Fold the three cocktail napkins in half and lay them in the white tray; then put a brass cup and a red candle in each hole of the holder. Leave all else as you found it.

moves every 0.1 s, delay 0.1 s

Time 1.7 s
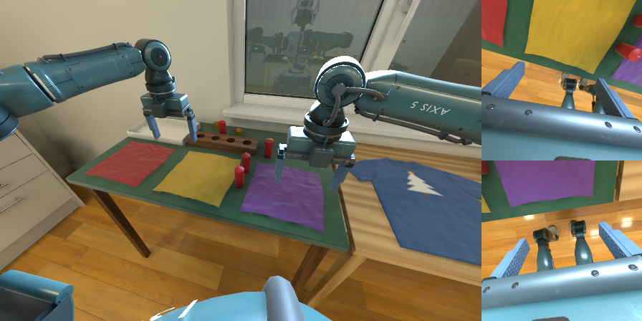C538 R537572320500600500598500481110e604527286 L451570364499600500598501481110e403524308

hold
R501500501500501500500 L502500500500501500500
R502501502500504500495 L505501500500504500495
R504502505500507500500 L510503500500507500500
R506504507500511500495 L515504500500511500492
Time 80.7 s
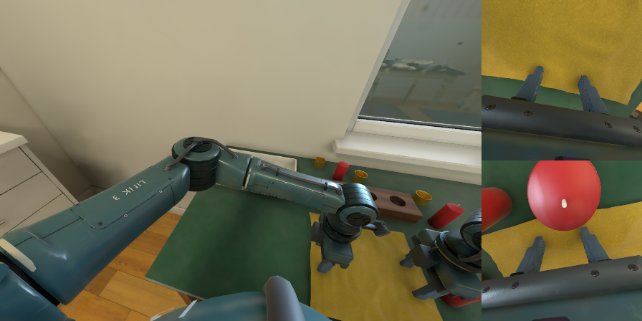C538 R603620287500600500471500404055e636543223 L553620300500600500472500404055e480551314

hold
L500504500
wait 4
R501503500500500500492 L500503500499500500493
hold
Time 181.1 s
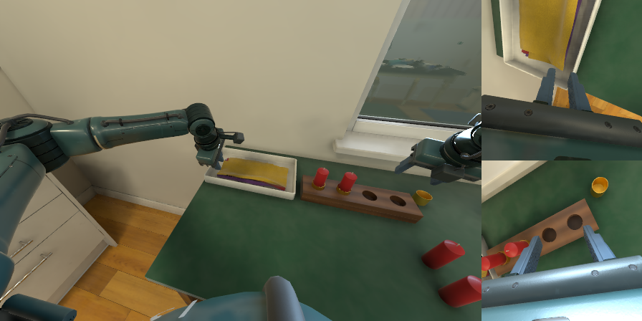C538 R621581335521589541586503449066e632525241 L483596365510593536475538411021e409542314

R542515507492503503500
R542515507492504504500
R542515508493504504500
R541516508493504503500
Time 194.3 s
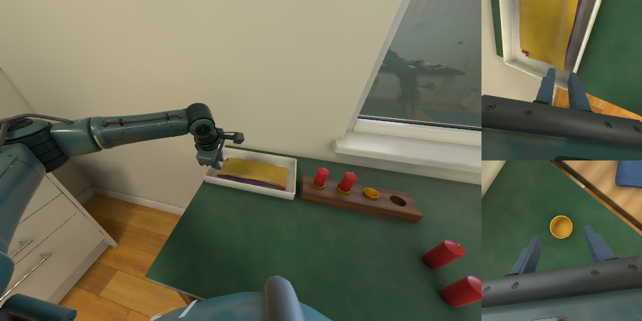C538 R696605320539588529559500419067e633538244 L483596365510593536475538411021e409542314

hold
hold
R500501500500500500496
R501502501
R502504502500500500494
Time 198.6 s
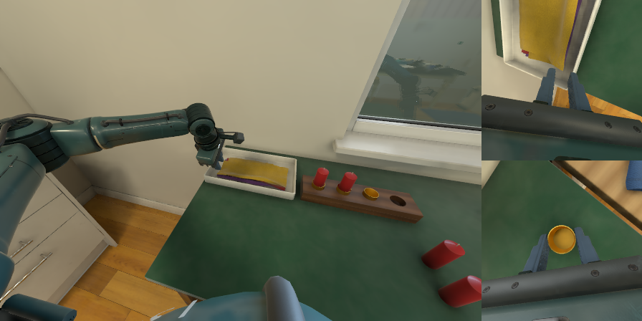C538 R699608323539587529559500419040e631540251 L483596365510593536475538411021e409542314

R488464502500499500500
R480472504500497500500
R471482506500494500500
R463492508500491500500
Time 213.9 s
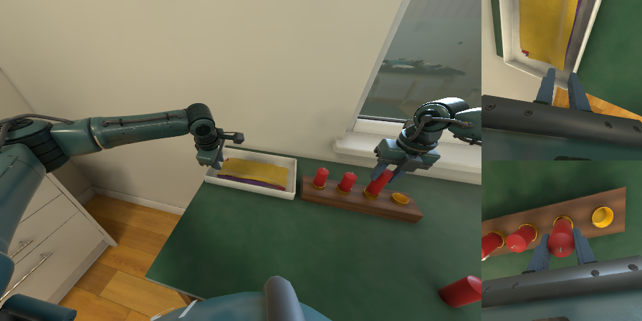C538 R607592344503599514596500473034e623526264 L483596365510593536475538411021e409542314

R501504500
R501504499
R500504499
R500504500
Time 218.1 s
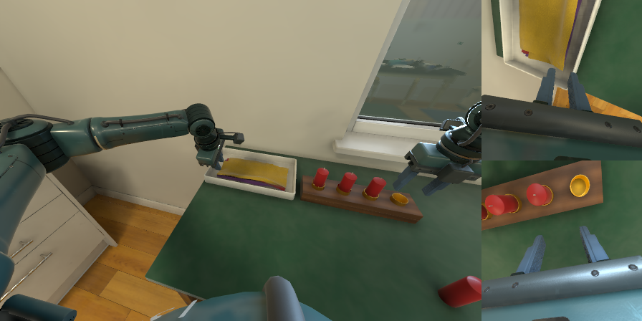C538 R611583321503599514596500473059e633528240 L483596365510593536475538411021e409542314

R507501458500500499503
R507501458
R507501458
R507501457499501500500
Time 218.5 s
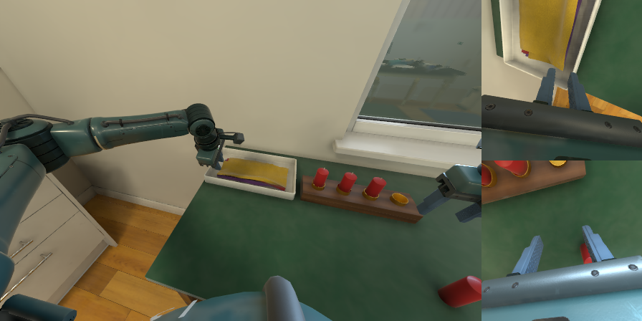C538 R613584303504599514596500473063e636535223 L483596365510593536475538411021e409542314

R508502458499501500505
R507504459
R506507462e491527464
R504514472
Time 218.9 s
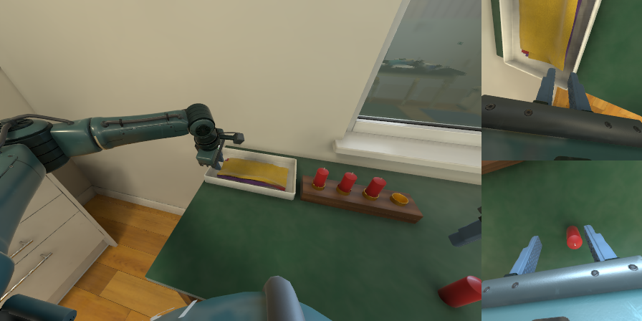C538 R616585286504599514596500473068e633545205 L483596365510593536475538411021e409542314

R502519483
R501519490
R501514494
R501508497
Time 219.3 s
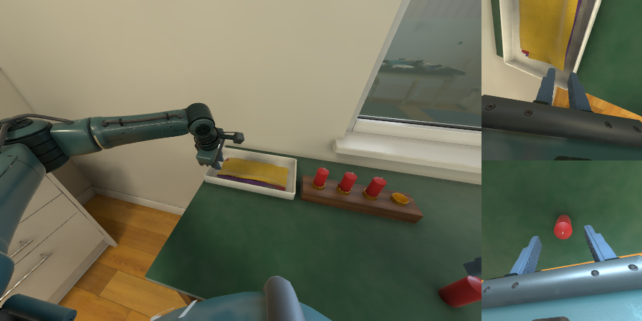C538 R617592279504599513596500473068e631550199 L483596365510593536475538411021e409542314

R500503499
hold
hold
R500504500500500500497
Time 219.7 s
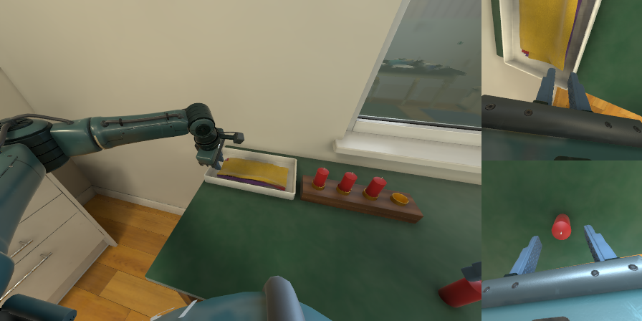C538 R617593278504599513596500473068e631550199 L483596365510593536475538411021e409542314

R500509501500500500493
R499516501
R499520500500500500496
R500522500
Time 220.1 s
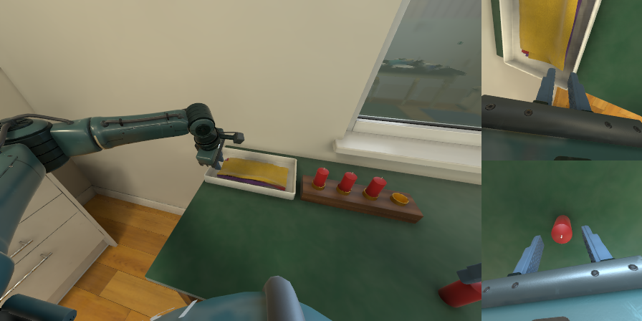C538 R617599279504599513596500473057e631550198 L483596365510593536475538411021e409542314

R500522500
R500518500
R500513500
R500506500
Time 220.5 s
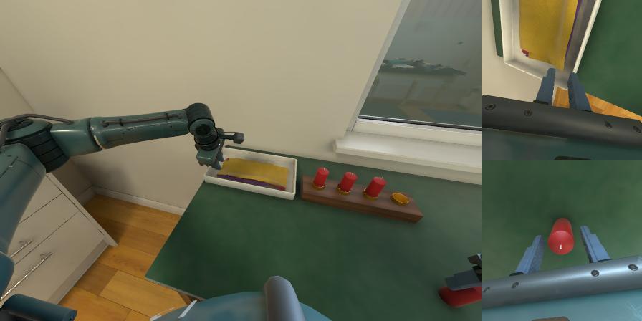C538 R617606279504599513596500473057e631549198 L483596365510593536475538411021e409542314

R500502500500500500497
hold
R500500500500500500497
hold
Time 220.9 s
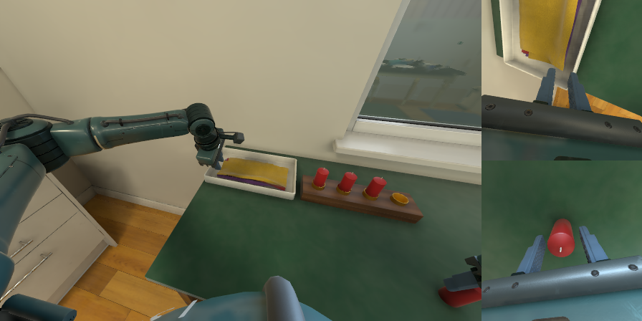C538 R617607279504599513596500473054e631549198 L483596365510593536475538411021e409542314

hold
R500500500500500500493
hold
R500500500500500500494
hold
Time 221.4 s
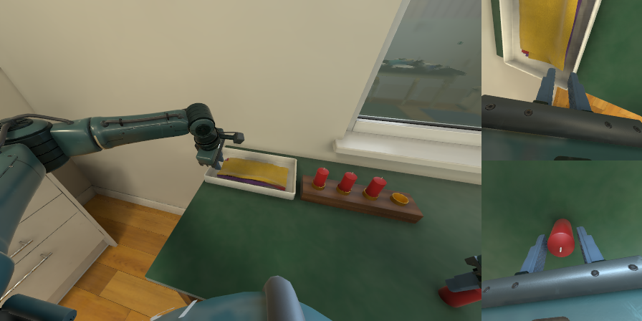C538 R617607279504599513596500473043e631549198 L483596365510593536475538411021e409542314

hold
hold
R500500500500500500493
hold
R500500500500500500493
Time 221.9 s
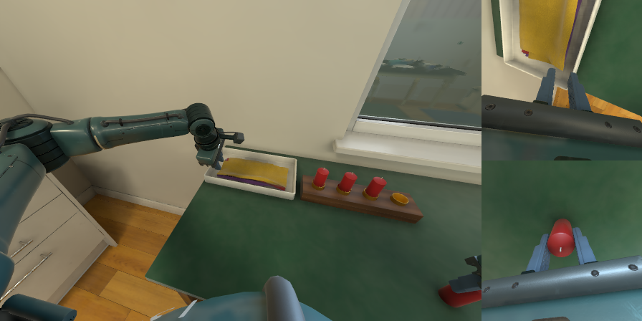C538 R617607279504599513596500473035e631549198 L483596365510593536475538411021e409542314

hold
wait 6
R500494501
R500487502
R500478504
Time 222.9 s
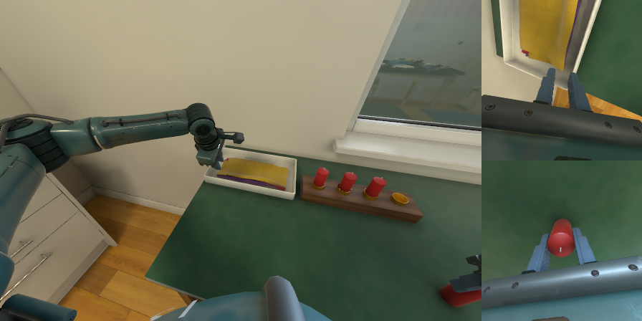C538 R617605279504599513596500473034e631549198 L483596365510593536475538411021e409542314

R501471505
R502466509
R503467516
R504475526
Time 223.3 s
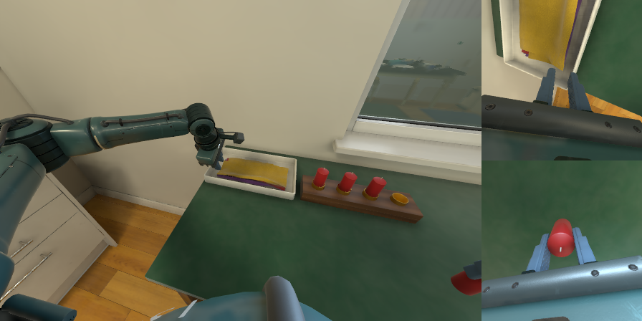C538 R618593282504599513596500473034e632547201 L483596365510593536475538411021e409542314

R505485535
R506493542
R507497546
R507499546e501478542
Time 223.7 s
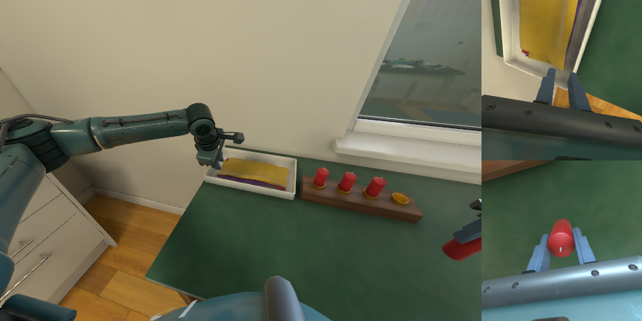C538 R620588297504599513596500473034e635540215 L483596365510593536475538411021e409542314

R507498546e498477542
R507498547
R507499547
R507499546
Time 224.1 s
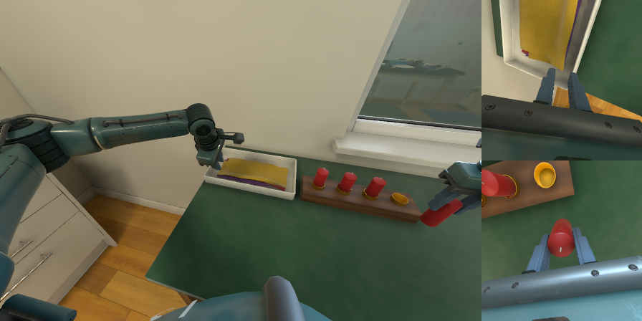C538 R623587319504599512596499472034e634529238 L483596365510593536475538411021e409542314

R506499545
R506504538
R505510530500500500500
R504512520e492501519
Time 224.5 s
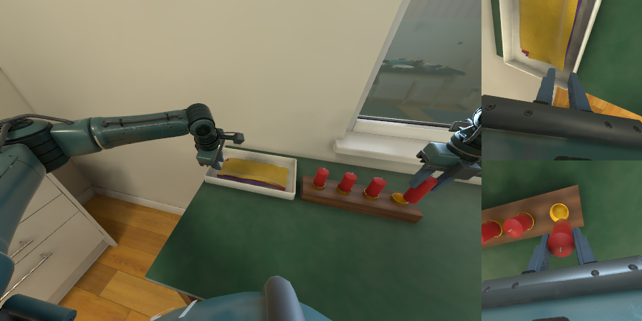C538 R626589335504599512596499472034e629528253 L483596365510593536475538411021e409542314

R502510512e495501511
R501506505e498501504
Re499498501
hold
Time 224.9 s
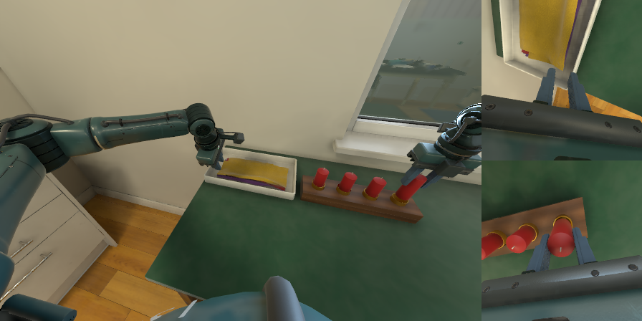C538 R626592338504599513596499472034e627528257 L483596365510593536475538411021e409542314

hold
hold
R500501500
R500503501
R500504501
